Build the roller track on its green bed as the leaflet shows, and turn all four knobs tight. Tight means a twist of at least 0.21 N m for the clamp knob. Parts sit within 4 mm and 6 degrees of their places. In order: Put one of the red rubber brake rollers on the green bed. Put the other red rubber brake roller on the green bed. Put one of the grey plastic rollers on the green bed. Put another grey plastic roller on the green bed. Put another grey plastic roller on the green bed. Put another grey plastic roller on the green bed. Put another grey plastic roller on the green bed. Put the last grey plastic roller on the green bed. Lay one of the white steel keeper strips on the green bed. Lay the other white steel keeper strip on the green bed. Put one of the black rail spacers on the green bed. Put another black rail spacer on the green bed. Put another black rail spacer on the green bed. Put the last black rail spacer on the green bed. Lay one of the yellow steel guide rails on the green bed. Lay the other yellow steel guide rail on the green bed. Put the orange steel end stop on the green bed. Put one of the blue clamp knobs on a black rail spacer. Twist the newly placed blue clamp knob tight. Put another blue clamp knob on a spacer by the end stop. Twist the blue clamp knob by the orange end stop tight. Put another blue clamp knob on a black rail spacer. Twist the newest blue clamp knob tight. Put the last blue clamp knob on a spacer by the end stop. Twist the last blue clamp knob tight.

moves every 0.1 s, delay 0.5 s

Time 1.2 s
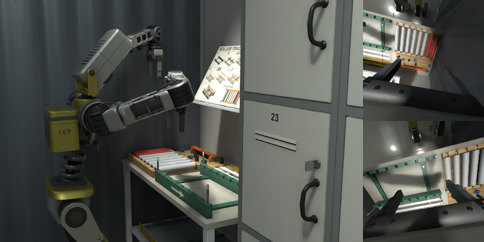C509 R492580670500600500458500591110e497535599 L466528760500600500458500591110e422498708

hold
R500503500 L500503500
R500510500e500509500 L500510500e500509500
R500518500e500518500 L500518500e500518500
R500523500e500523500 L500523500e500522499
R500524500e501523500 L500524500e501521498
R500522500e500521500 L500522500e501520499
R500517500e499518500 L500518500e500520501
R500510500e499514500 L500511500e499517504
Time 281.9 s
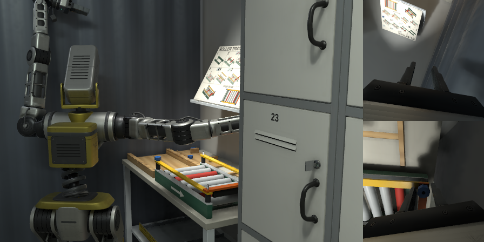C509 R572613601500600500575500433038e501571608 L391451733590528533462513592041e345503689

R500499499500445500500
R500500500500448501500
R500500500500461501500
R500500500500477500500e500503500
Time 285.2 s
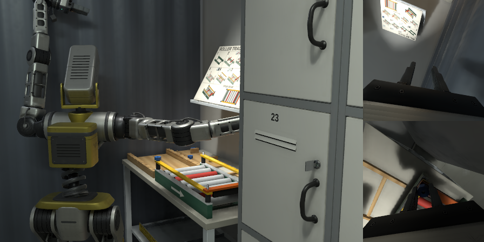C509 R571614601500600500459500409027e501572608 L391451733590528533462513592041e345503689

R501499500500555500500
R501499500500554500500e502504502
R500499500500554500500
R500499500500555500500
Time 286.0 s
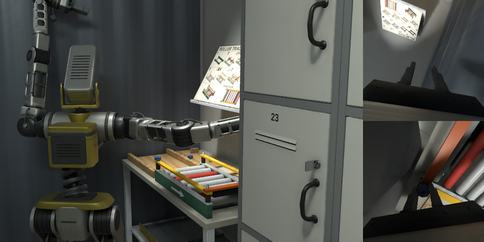C509 R572614601500600500412500548027e501573608 L391451733590528533462513592041e345503689

hold
hold
R500499500500500500500
hold
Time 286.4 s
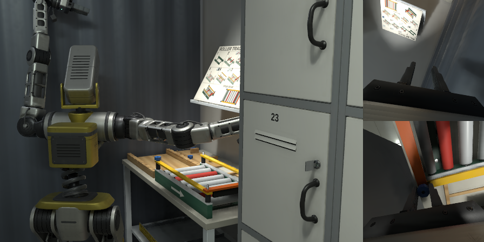C509 R572614601500600500467500594027e501574608 L391451733590528533462513592041e344503689

R500499500500500500511
hold
hold
R500500500
R500500500500488500500
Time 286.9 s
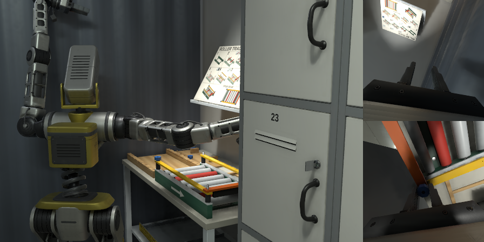C509 R572614601500600500476500597027e501574608 L391451733590528533462513592041e344503689

R500500500500466500500e501501501
R500500500500451500500 Le503499498
R500500500500446500500
R500500500500445500500
R500500500500445500500
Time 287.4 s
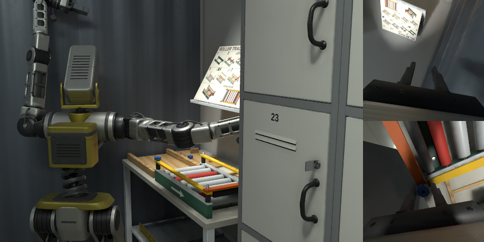C509 R572613601500600500476500597038e502574608 L391451733590528533462513592041e344503689

R500500500500446500500
R500500499500446500500e500501500
R500500500500445500500
R500500501500445500500
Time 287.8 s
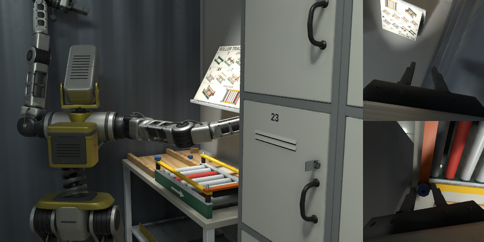C509 R572613601500600500416500555038e502573608 L391451733590528533462513592041e345503689

R500500500500446500500
R500500499500446499500
R500500500500445499500
R500500500500445500500e499501500
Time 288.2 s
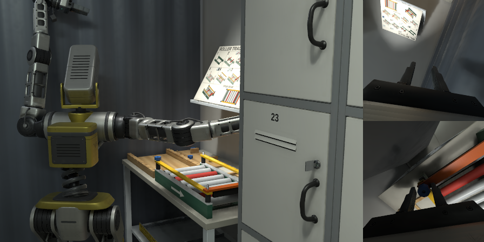C509 R572613601500600500401500486038e502572608 L391451733590528533462513592041e345503688

R500500500500446500500
R500500500500446500500
R500500500500445500500
R500500500500445500500
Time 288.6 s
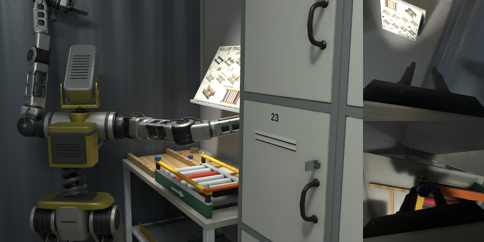C509 R572613601500600500452500412038e501571608 L391451733590528533462513592041e346503688

R500500500500446500500e500501500
R500500500500446500500 Le497501502
R500500501500445500500
R500499500500445500500
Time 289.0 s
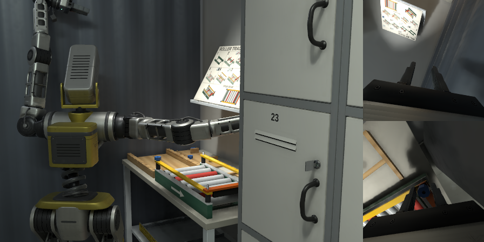C509 R572613601500600500522500402038e501571608 L391451733590528533462513592041e346503688

R500500500500446500500
R500500500500446500500
R500500500500445500500e500501500
R500500499500445500500
